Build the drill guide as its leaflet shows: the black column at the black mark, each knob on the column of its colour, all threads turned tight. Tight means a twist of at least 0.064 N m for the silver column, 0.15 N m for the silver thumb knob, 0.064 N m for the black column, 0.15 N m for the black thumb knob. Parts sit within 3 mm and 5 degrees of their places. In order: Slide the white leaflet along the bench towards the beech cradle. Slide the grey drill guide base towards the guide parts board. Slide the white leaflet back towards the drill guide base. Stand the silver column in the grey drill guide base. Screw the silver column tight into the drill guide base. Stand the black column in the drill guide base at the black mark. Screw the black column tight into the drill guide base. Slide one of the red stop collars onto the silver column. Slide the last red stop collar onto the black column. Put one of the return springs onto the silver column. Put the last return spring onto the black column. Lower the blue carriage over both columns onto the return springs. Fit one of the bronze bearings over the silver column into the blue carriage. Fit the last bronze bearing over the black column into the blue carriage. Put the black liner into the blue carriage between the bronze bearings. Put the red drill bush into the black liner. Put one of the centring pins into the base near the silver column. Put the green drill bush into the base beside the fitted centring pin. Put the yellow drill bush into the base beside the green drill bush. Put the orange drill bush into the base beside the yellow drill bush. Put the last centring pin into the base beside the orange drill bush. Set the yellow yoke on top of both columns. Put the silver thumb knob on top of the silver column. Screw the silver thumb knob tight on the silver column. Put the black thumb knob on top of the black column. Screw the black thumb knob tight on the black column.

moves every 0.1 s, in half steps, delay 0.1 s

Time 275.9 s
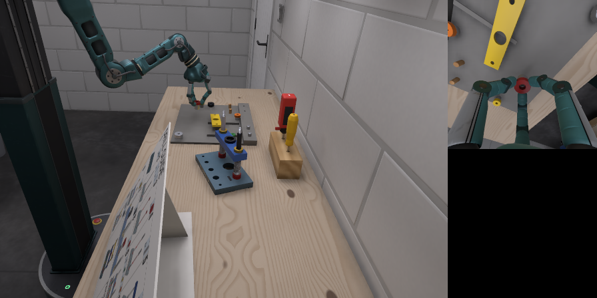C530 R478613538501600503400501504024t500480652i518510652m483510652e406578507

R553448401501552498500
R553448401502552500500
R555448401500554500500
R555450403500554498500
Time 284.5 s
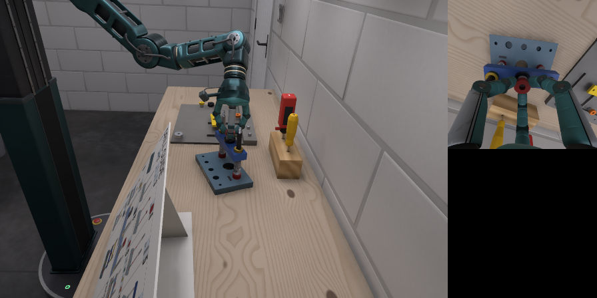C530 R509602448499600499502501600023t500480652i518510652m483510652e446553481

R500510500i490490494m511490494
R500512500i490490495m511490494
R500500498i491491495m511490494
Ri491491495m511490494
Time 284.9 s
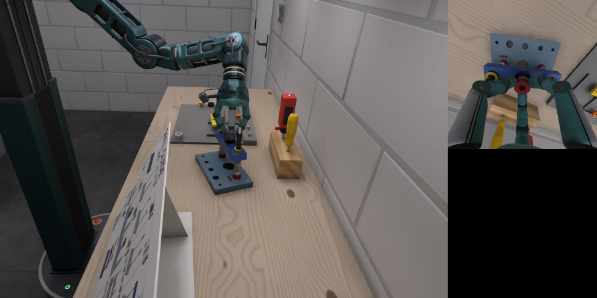C530 R509602448499600499502501600023t500480652i517510651m483510652e447553481

Ri490491495m511490494
Ri490491495m511490494
Ri490491495m511490494
Ri490491495m511490494
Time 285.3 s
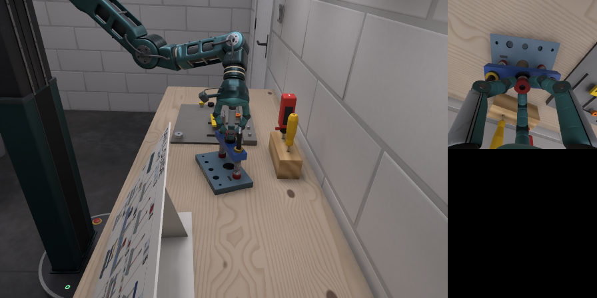C530 R509602448499600499502501600023t500480652i518510651m483510652e447553481

R498502500498500500500i490491495m511490494
R498502500492502502500i490491495m511490494
R500502500488502501500i490491495m511490494
R500502498492502494500t500512495i491491495m511490494
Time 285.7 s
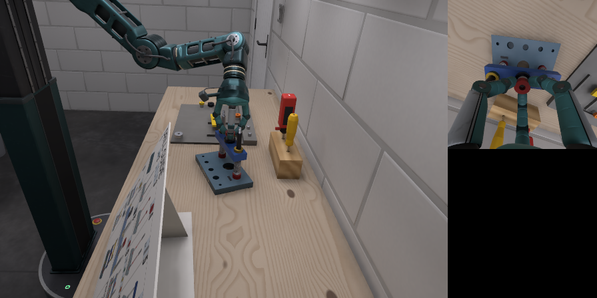C530 R509602448499600494503506600023t500480652i518510652m483510652e447554482

R498502499501500487500i490491495m511490494
R497502497509500488500t500511495i490491495m511490494
R499502496515500492500i491491495m511489494
R502504500517500502500i491491495m511489494
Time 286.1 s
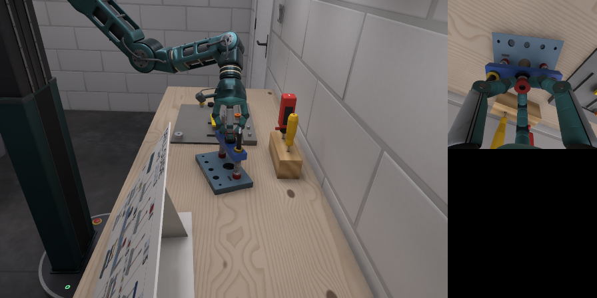C530 R509602448506600499504500600023t500480652i518510651m483510652e443557481

R502504501514498509500i491491495m511489494
R500504502508498515500i491491495m511489493
R500500502500500516500i490490494m511489493
R500498502491500513500i491490494m511489493
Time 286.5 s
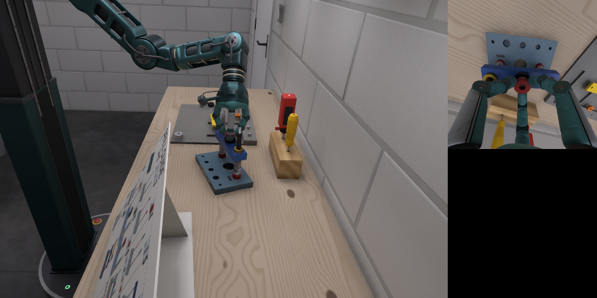C530 R509602448498600506503494600023t500480652i518510652m483510653e446553479

R498498500485500508500i491490495m510489494
R498498500483500498500i491490495m510490494
R498498500486500491500t500512495i491490495m510489494
R498502499500500490500i490490495m510489494
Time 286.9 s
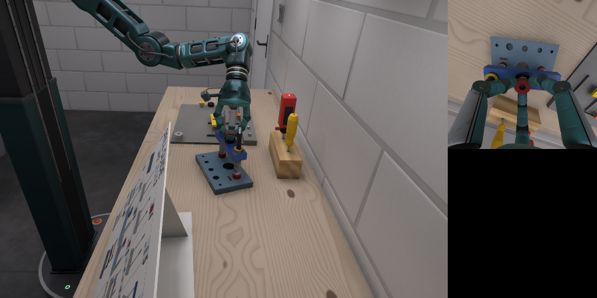C530 R509602448497600494503506600023t500480652i518510652m483510652e447553482

R497504497511500493500i490490495m510489494
R499506496510500498500i490490494m510489494
R500506500i490490494m510489494
R500504502i491490494m510489494
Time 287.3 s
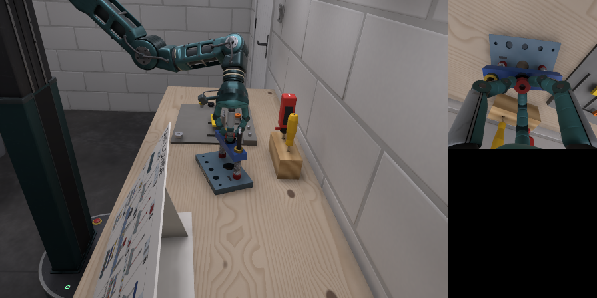C530 R509603448500600500503500600023t500480652i518510652m483510652e446554481

Ri491490494m510489494
Ri491490494m510489494
Ri491490494m510489494
Rt500509496i493493496m508492496
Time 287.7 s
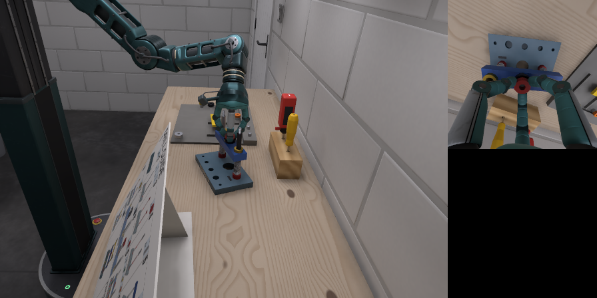C530 R509604448500600500503500600023t500480652i518510652m483510652e446554481

Rt500503499i498497499m503497499
Rt500499500i501500500m499500500
Rt500499500
Rt500498500i501501500m499501500
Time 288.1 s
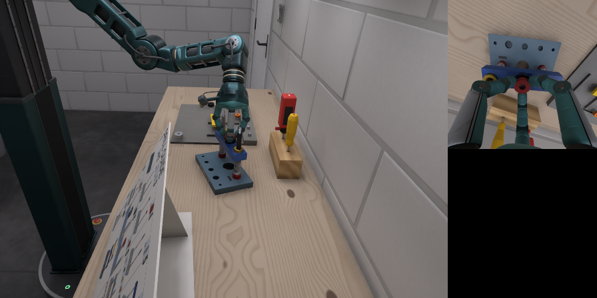C530 R509604448500600500503500600027t500478653i519511652m482510653e446554481

Rt500498500i502501500m498501500
Rt500496500i504502500m496502500
Rt500497500i503502500
Rm497502500
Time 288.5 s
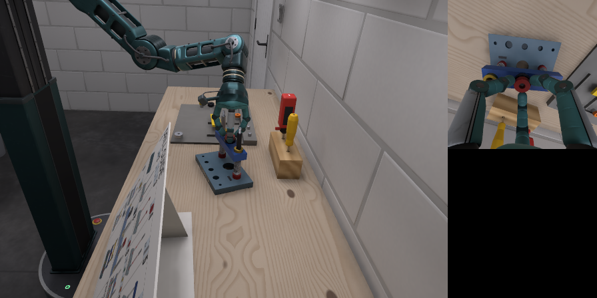C530 R509604448500600500503500600032t500475653i521512652m480512653e446554481

hold
R500498500
R500484500
R500464500t500499500
R505444505500496498500
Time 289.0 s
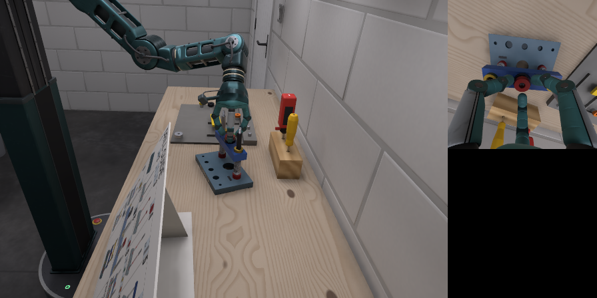C530 R509601448500600500503500600036t500474653i523513652m477513653e446553481

R515436513501490498500m500500499
R538454528503480493500
R556482546502468491500
R567506564500456490500
